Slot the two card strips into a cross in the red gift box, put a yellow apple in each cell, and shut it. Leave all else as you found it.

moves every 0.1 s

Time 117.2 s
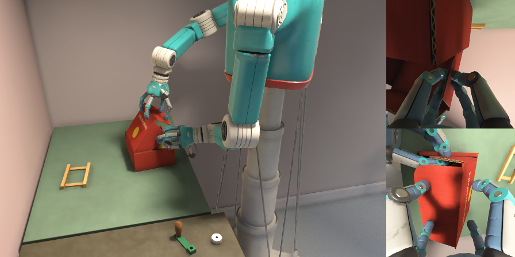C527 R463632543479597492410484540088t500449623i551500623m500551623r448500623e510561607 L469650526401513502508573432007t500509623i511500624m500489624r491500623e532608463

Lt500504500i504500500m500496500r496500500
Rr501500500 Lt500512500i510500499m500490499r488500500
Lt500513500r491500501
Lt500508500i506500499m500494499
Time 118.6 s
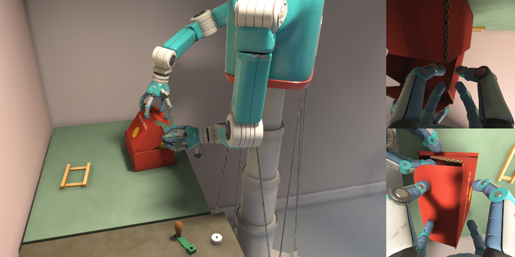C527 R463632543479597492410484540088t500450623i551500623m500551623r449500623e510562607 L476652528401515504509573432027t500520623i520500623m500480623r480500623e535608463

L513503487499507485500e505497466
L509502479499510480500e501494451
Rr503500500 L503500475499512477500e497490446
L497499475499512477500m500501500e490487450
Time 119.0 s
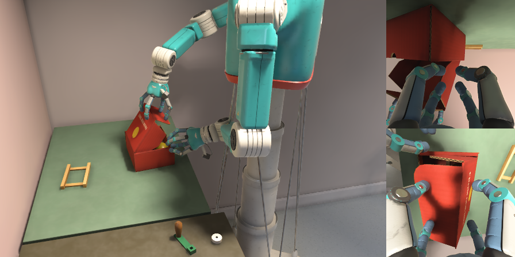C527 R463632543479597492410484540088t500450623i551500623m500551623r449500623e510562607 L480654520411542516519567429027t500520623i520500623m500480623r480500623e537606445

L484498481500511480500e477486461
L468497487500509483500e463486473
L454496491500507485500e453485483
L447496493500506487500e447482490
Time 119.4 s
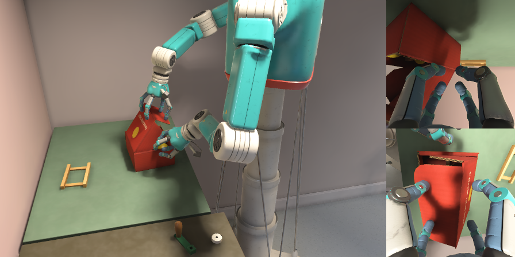C527 R463632543479597492410484540088t500450623i551500623m500551623r449500623e510562607 L468654514428564527526561425026t500520623i520500623m500481623r480500623e522600432

L444497495500506488500e445479495
L443497495500506488500e445475499
L445498497500506488500e446473504
L448501501499506488500
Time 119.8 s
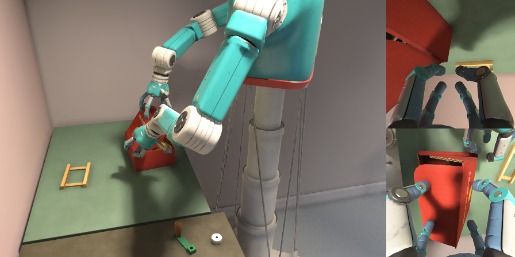C527 R463632543479597492410484540088t500450623i551500623m500551623r449500623e510561607 L444654512443575533529556422026t500520623i520500623m500481623r480500623e499589431

L455509511499506487500
Rr504500500 L463516520500506486500
L475519524500506488500
L485518522500504491500
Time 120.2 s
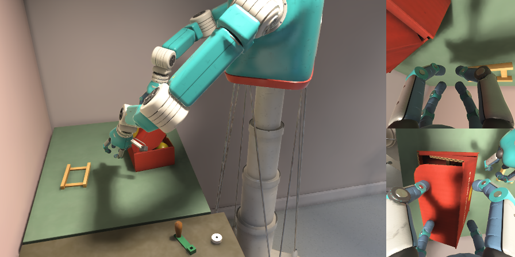C527 R463632543479597492410484540088t500450623i551500623m500551623r449500623e510561607 L428660520461584537531550419026t500520623i520500623m500481623r480500623e481581445

L496513515500502494500
Rr503500500 L504507507500501497500
L507504503
L505502501
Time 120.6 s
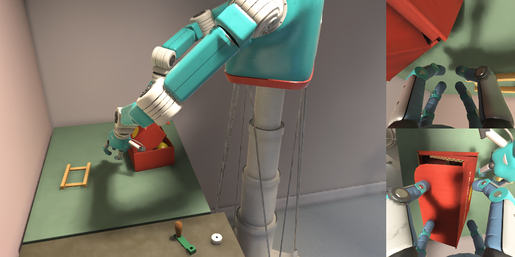C527 R463632543479597492410484540088t500450623i551500623m500551623r449500623e510561607 L428665524466586538532548418026t500520623i520500623m500481623r480500623e479581452

hold
hold
hold
R500502499500501499500
R500506499501501498500
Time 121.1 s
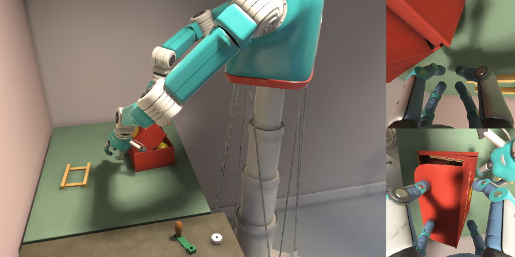C527 R463632543480598492410484541088t500449623i551500623m500551623r450500623e510562607 L428665524466586537532548418026t500520623i520500623m500481623r480500623e479581452

R500512499501502496500 L501499499
R500518499501502496500
R502521500500502499500
R503523500498501503500r502500501
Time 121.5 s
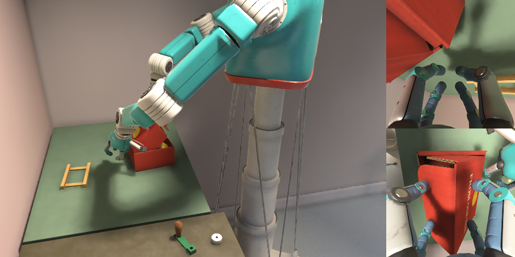C527 R463639543484599494410488543087t500450623i551500623m500551623r450500623e512565602 L428665524466586537532548418026t500520623i520500623m500481623r480500623e479581452

R504522502497501506500
R505520502497500508500t500499500
R505517502498500509500e507510510
R505516502498500509500e507510509 L500499500
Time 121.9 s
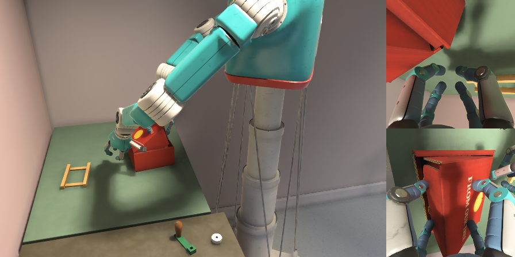C527 R465648543474596491412481544088t500449623i551500623m500551623r450500623e515570605 L428665524466586537532548418026t500520623i520500623m500481623r480500623e479582452

R505514502497500508500r501500500e509511509
R507513503498500506500t500496500i504500500m500504500r496500500e509510507
R509511503501500498500i504500500m500504500r495500500e504505499
R510510503504500490500t500495500i504500500m500504500r495500500e499500491
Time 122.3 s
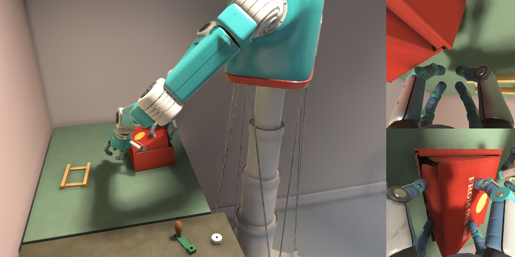C527 R467652544467594488414475544094t500446623i554500623m500554623r448500624e518573607 L428665524466586537532548418026t500520623i520500623m500481623r480500623e479581452

R509508503505500485500t500493500i507500500m500508500r492500500
R508508502506500483500t500495500i507500500m500507500r494500500
R507509502505500485500m500506500
R506509501504500489500m500502500
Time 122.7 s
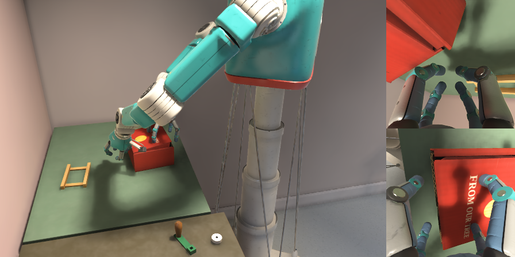C527 R470656545487599495410490543108t500440623i562500623m500562623r441500624e516573599 L428665524466586537532548418026t500520623i520500623m500481623r480500623e479581452

R504507501503500493500m500499500
R503504500i498500501
R502502500t500501500i496500501m500497500
Ri495500501m500496500
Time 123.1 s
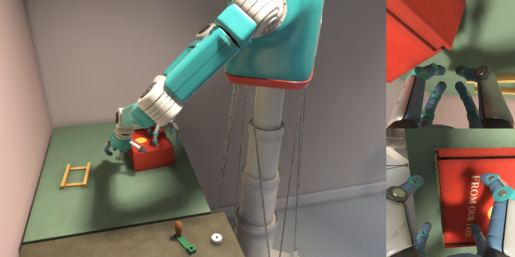C527 R471659546494600498410496543109t500440623i565500622m500563623r440500624e517573595 L428665524466586537532548418026t500520623i520500623m500481623r480500623e479581452

Ri494500501
Ri493500501m500496500
Rt500494500i499500501m500502501r494500499 Lt500504500i504500500m500496500r496500500
R501497500t500493500i500500502m500505501 L500496499t500505500m500495500r495500500
R501493501i501500502m500506501 L499493496i504500500
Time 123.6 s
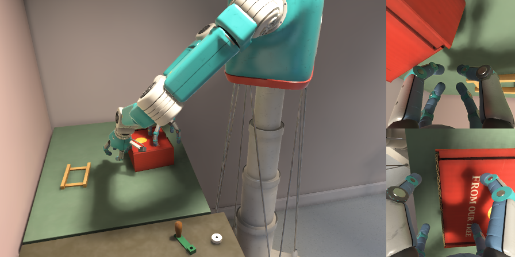C527 R471659546495600498410496543116t500435623i565500623m500564623r436500623e517573596 L428664524466586537532548418033t500523623i523500623m500478623r477500623e479581451

R501486501i501500501r497500500 L497488492
R501480503500500501500i501500500m500501500 L498483487499500500500
R504476509498500505500i501500499 L502477480497499501500
R507475518497500509500 L507473473495498501500
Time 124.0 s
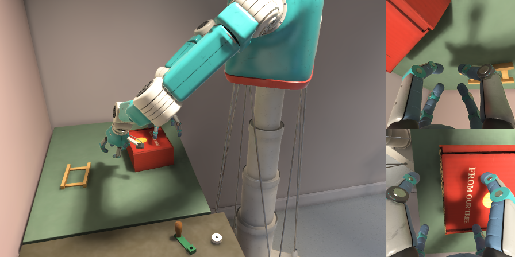C527 R472650549490599496410492543119t500433623i566500624m500566623r434500623e515571604 L428657517465587534533546417036t500525623i524500623m500476623r475500623e478578444

R511476526496500513500e504490555 L512470469494497501500
R513479530495500514500 L516469466493497501500
R511484524496500512500 L516470467494497501500
R508490514497500508500 L514474471495497501500
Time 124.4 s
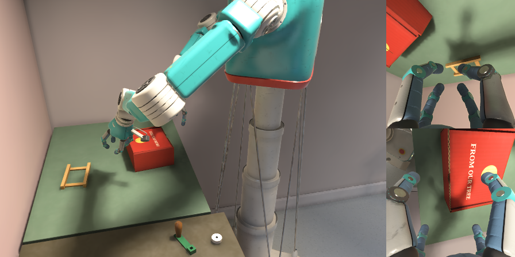C527 R476643559472595490413479544119t500433623i566500623m500566623r434500623e519567625 L434644503462589525536539415036t500525623i524500623m500476623r475500623e480571429

R504494506 L510481479496498501500
L506488487497499500500
L503494494
hold
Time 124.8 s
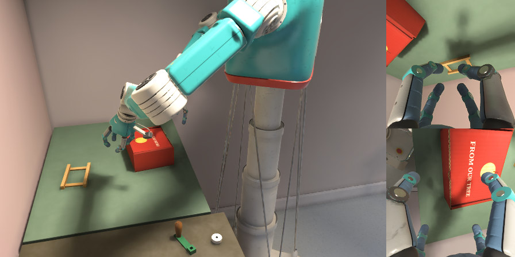C527 R476642560470595489413478544119t500433623i566500623m500566623r434500623e520567629 L436640497462590521537535414036t500525623i524500623m500476623r475500623e481567424

hold
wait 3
L500499501
hold
L500499500
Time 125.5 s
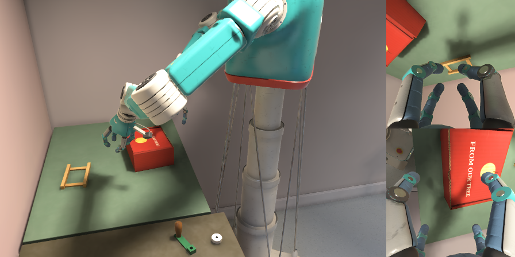C527 R476642560470595490413478544119t500433623i566500623m500566623r434500623e520567628 L436640498462590521537536414036t500525623i524500624m500476623r475500623e481567424

hold
hold
hold
hold
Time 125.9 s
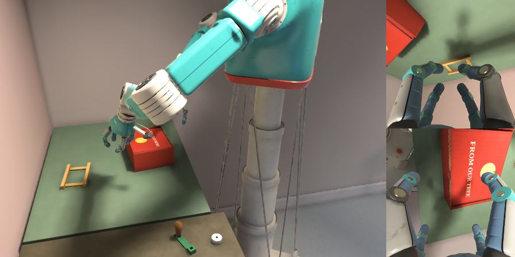C527 R476642560470595490413478544119t500433623i566500623m500566623r434500623e520567628 L436640498462590521537535414036t500525623i524500623m500476623r475500623e481567424

hold
hold
hold
hold
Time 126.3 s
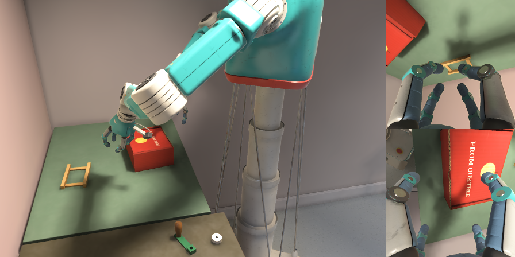C527 R476642560470595490413478544119t500433623i566500623m500566623r434500623e520567628 L436640498462590521537535414036t500525623i524500623m500476623r475500623e481567424

done
